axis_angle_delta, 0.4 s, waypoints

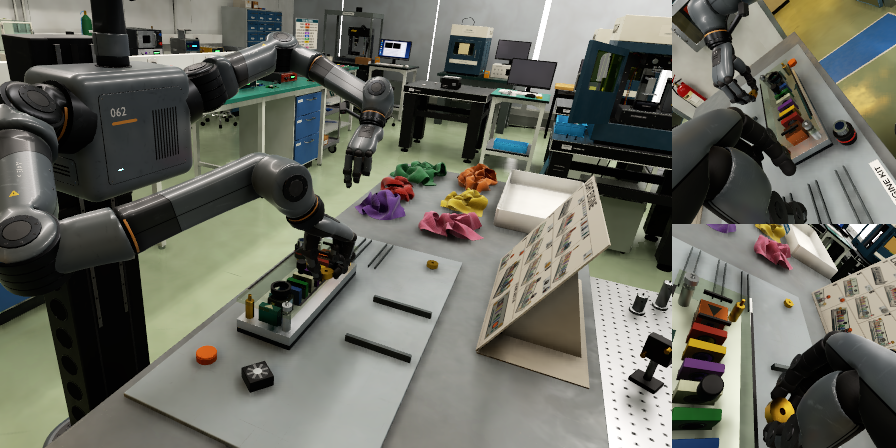R 562 -6 118, 1 1 -100, 47 88 1, 18, tips 17 29 123, 25 64 125, 6 63 124, -14 43 56. L 467 319 188, 0 0 -100, -18 98 0, 14, tips 17 -25 124, 25 -67 124, 6 -44 75, -13 -40 66. Base. Camera 888 -691 545, -38 83 -40, 89 44 7

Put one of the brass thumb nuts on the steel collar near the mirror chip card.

right position: -1.9 -8.8 0.4; rotation: -0.46 0.87 0.14 0.5; gripper: 0.3; thumb: 0.3 2.2 -0.7; index: -0.1 -1.4 -0.4; middle: 0.0 -0.9 -0.4; ring: 0.0 -0.1 0.1
left position: 0.0 0.0 0.0; rotation: 0.94 -0.33 0.02 0.1; thumb: 0.0 0.0 0.0; index: 0.0 0.0 0.0; middle: 0.0 0.0 0.0; ring: 0.0 0.0 0.0
base: 0.0 0.0 0.0
